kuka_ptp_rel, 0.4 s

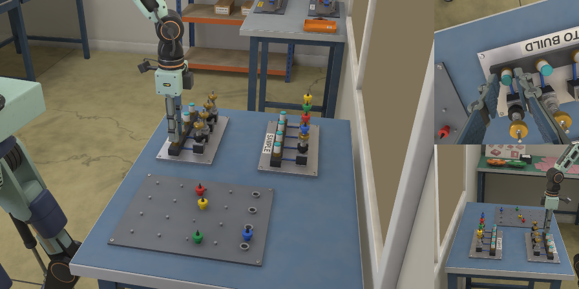R joints -41 36 -8 110 8 33 21, 413 265 59, 1 0 -100, -13 99 0, 27. Torso joints 398. Base. Camera 863 -750 673, -27 82 -51, 95 31 0

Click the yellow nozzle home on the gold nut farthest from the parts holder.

PTP_REL {A1 -0.06, A2 -0.67, A3 -0.12, A4 0.15, A5 -0.10, A6 0.50, A7 0.04}
GRIP(30.6)
